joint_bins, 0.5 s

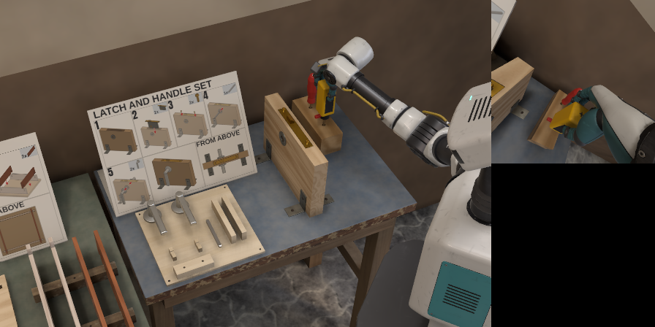R joints 31 46 64 24 -67 24, 503 -652 191, 0 0 -100, 75 -66 0, 36, tips 15 21 124, 24 72 125, 6 73 125, -10 41 58, -22 41 53. Torso joints 401. Base. Camera 5 871 1498, 31 -63 -71, -90 -44 0

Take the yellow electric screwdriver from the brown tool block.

137 142 158 139 92 129 55 130 137 122 128 124 126 128 124 126 128 129 127 128 129 127 128 128 128 128
